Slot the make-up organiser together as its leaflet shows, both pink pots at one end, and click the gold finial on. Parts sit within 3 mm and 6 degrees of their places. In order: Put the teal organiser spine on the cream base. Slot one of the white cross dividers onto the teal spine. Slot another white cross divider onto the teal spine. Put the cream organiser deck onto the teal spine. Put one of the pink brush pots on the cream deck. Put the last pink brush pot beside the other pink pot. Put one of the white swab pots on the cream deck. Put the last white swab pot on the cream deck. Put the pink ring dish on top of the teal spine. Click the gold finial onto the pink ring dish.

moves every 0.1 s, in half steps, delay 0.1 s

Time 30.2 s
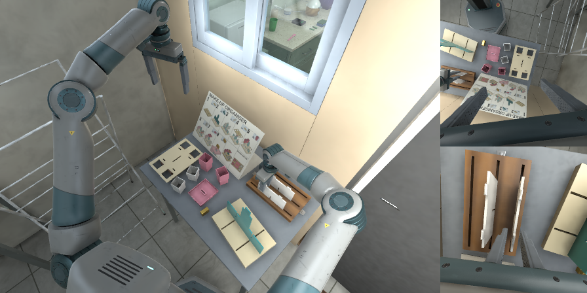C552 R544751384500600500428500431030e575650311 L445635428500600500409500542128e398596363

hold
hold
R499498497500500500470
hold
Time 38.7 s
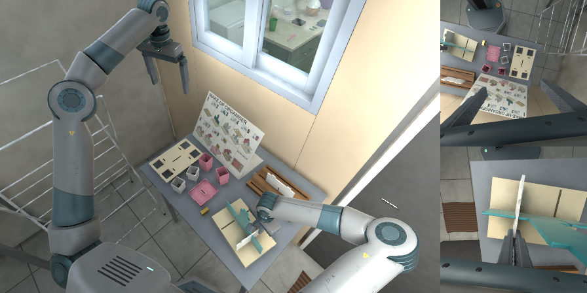C552 R533751332500600500444500583005e593643288 L445635428500600500409500542128e398596363

hold
hold
hold
hold
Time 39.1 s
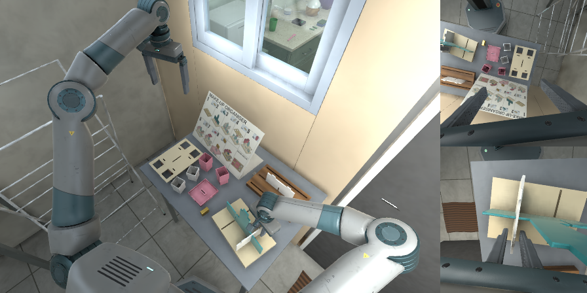C552 R533751332500600500444500583028e593643287 L445635428500600500409500542128e398596363

R498490499
R498474499
R498448499
R499422497
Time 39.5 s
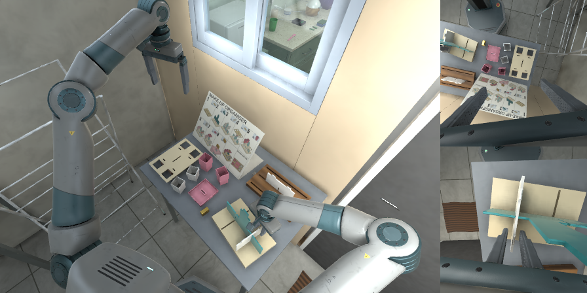C552 R533749332500600500444500583028e593642287 L445635428500600500409500542128e398596363

R504412502500508500500
R509422509500520500500e496454478
R524442528498540499500
R543460553498556499500
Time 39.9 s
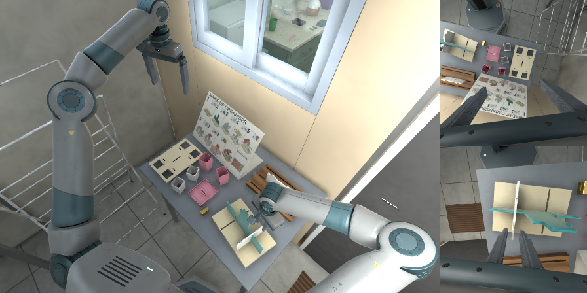C552 R534735333500600500451500587028e593634282 L445635428500600500409500542128e398596363

R561474575500566500500
R572484588500570500503
R579490596500572500500e491508522
R583496598500574500500e483508534
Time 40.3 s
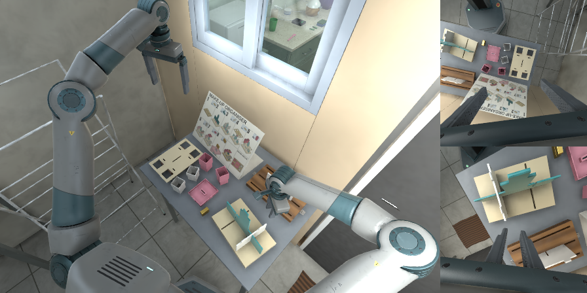C552 R544730347500600499488501599031e592632282 L445635428500600500409500542128e398596363

R584500600503574499500
R582506600501572498500
R579512596501570498500
R573520591501570498500
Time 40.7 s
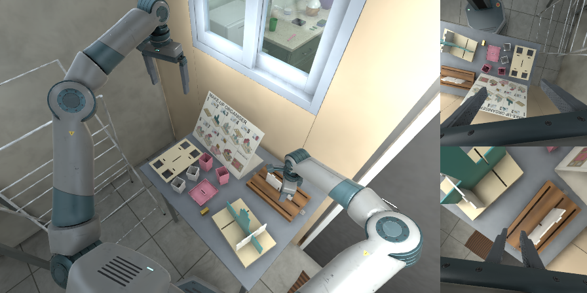C552 R559731365499600499533502594031e589635288 L445635428500600500409500542128e398596363

R562524574504564497500e474530552
R545524556504554497500e476524544
R529522535504540497500
R516518517501528498500
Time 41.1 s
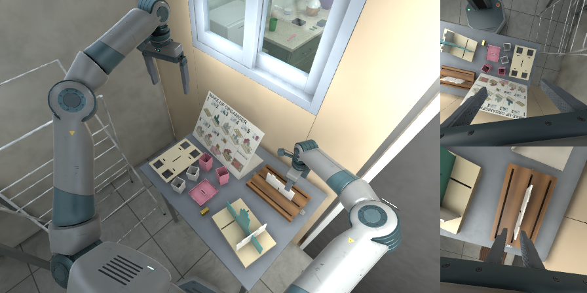C552 R570735377499600499565501576031e585640297 L446635428500600500409500542128e398596363

R506514505501516498500
hold
hold
hold
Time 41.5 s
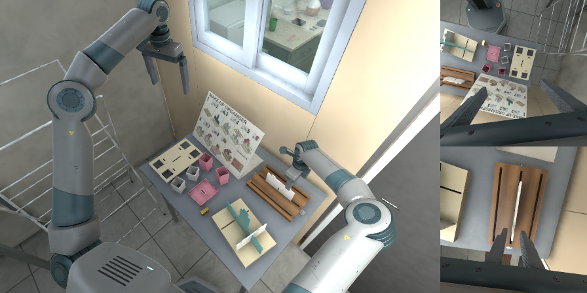C552 R571738379500600499572501569031e584641299 L445635428500600500409500542128e397596363

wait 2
R499500497
R499508497
R499522497
R499540497
